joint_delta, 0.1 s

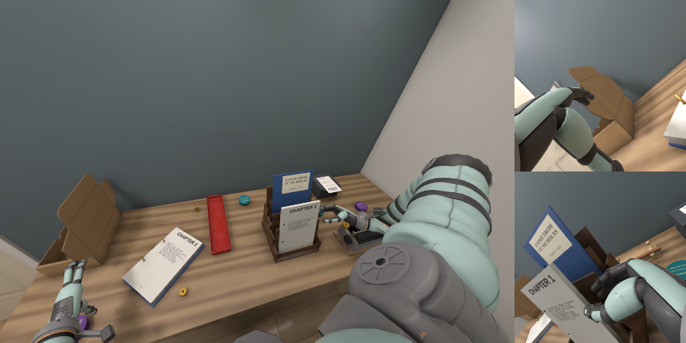R joints 39 99 -117 87 -91 -96 -41, 269 -495 150, 33 94 -9, 92 -34 -20, 20, tips 12 23 104, 20 56 105, 6 56 105. L joints 6 27 -25 113 -15 -43 64, 501 185 100, 64 -6 -77, -76 7 -64, 81, tips 13 25 95, 18 -104 95, 3 -104 96. Torso joints 283. Base. Camera 108 -54 645, 62 -49 -61, -59 -81 5

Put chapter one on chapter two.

R511505502530488530472501t500500500i500500500m499500500 Lt500500500i500500501m500500500 B500500500
